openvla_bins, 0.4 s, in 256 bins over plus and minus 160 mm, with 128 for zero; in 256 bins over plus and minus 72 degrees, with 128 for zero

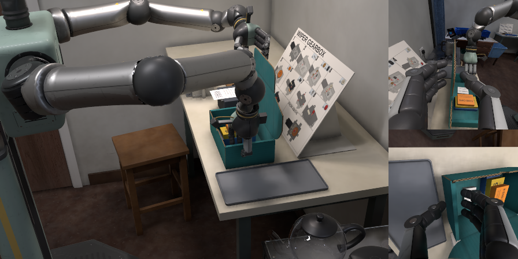R 139 49 1277, 0 64 77, -18 -76 63, 29, tips 0 -23 144, 23 23 146, 0 23 146, -23 23 146. L 192 -238 1358, 18 68 -71, -98 14 -11, 25, tips 0 22 145, 23 -20 147, 0 -20 147, -23 -20 147. Base. Camera 1579, -6 -86 -51

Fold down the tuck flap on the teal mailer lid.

128 129 129 128 128 128 36 128 131 128 128 126 128 128 126 128 128 126 128 128 131 124 128 128 128 51 128 128 128 128 128 128 128 128 128 128 128 128 128 128 128
